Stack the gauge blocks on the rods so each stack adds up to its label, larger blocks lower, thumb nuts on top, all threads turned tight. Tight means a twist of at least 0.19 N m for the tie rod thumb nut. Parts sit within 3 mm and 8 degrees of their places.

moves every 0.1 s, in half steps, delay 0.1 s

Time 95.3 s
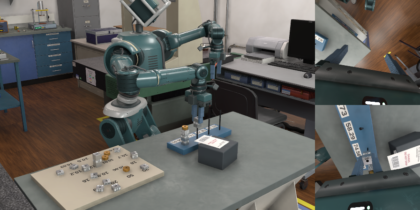C519 R541646615500600500566500425024e473591586 L575623720500600500540500592110e575571795

R498548502
R498538500
R498526502
R500514502
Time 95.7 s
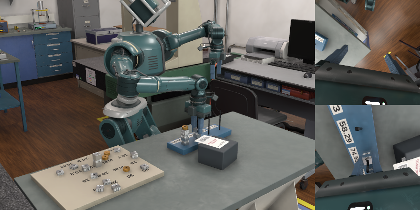C519 R541657615500600500566500425024e473594586 L575622720500600500540500592110e575571795

R500506502
hold
hold
R498502500500500500512
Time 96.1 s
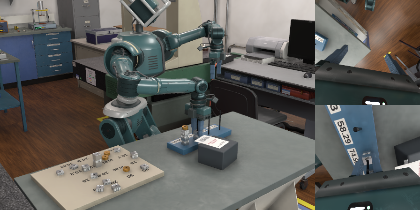C519 R542659615500600500566500425024e473595586 L575622720500600500540500592110e575571795

R498500500
hold
hold
hold
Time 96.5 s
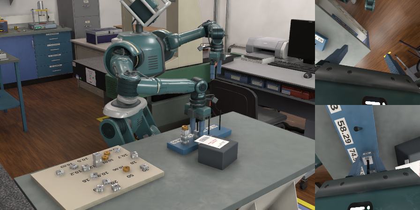C519 R541659615500600500566500425036e473595586 L575622720500600500540500592110e575571795

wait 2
R500486500
R500470498
R494444491
R486424483
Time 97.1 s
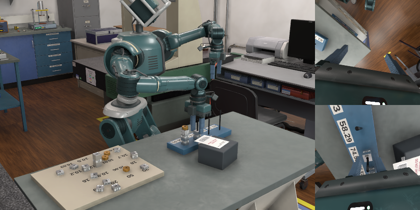C519 R541654614500600500566500425036e473594586 L575622720500600500540500592110e575571795

R471422463
R457436444
R445460428
R439484421
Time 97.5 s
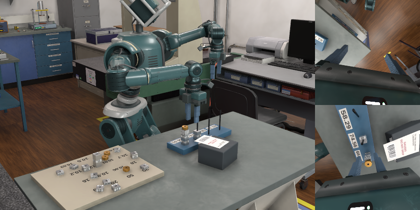C519 R534639605501600500566500425036e464589585 L575622720500600500540500592110e575571795

R436502418500502500500
R436512418498504502500
R436516418498504502500
R437518420500504500500
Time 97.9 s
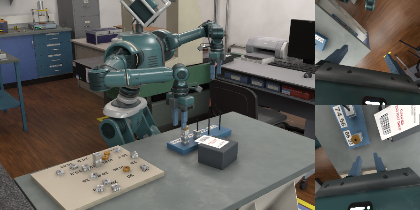C519 R519640587500600500565500424036e447589586 L575622720500600500540500592110e575571795

R435518420500504500500
R435516420498504500500
R436516418498504500500
R439516419500504500500
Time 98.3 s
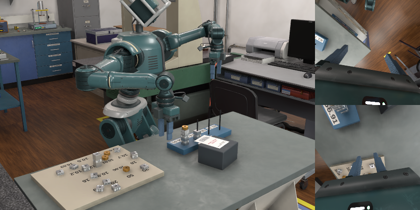C519 R505644570500600500563500422036e434589589 L575622720500600500540500592110e575571795

R437516420500504500500
R437516420
R437516420500504500500
R437518420
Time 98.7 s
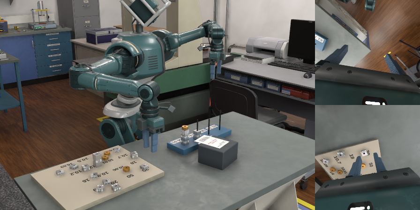C519 R491647552501600500561500421036e428588591 L575622720500600500540500592110e575571795

R436518418498504500500
R437518420498504502500
R439518419
R441520421500504500500
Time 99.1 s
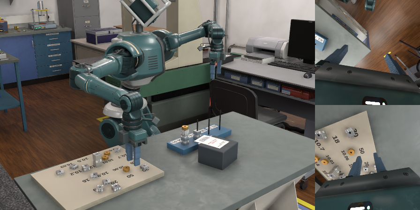C519 R477651534500600501559500419036e428588591 L575622720500600500540500592110e575571795

R446524432
R457526446498504500500
R474522465
R488518482
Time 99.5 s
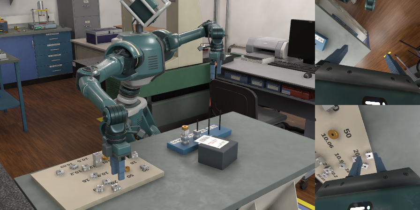C519 R465656521500600500556500417036e434590588 L575622720500600500540500592110e575571795

R496510493
hold
hold
hold
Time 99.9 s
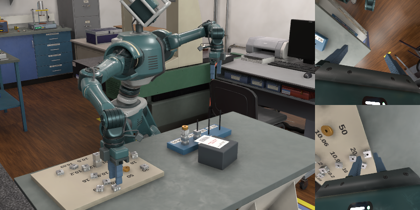C519 R464658519500600500556500417036e437591588 L575622720500600500540500592110e575571795

R500500500
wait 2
R498508500
R498518500500502500500
R498528498
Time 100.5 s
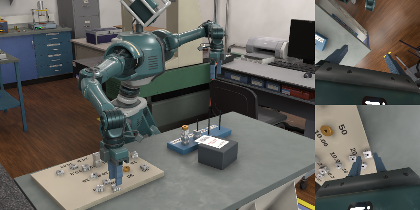C519 R464659519500600500556500417036e437591588 L575622720500600500540500592110e575571795

R498534498
R500528500
R500516500
R500506500
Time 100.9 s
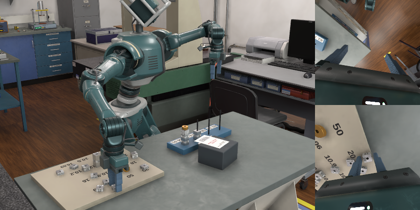C519 R464665519500600500555500417036e438593587 L575622720500600500540500592110e575571795

hold
hold
R500500500502502500482
hold
R502502500500500500500
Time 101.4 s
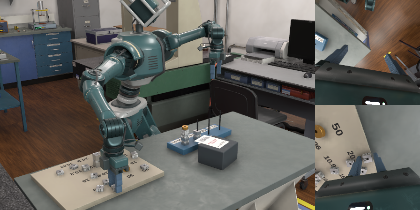C519 R464665519500600500555500416033e439593587 L575622720500600500540500592110e575571795

R500502500
hold
hold
R500486502
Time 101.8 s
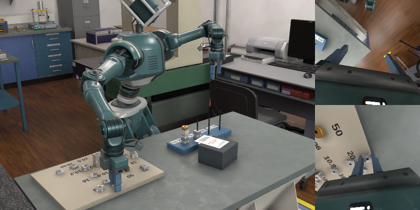C519 R464666519500600500555500416024e439593587 L575622720500600500540500592110e575571795

R503468505
R517446521
R532432540
R548436557500498500500
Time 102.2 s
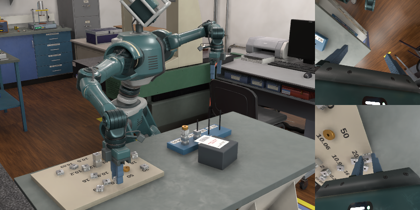C519 R467657522500600500555500416024e435591588 L575622720500600500540500592110e575571795

R557450571500498500500
R563462580500498500500
R566470584500496500500
R568476585502496500500
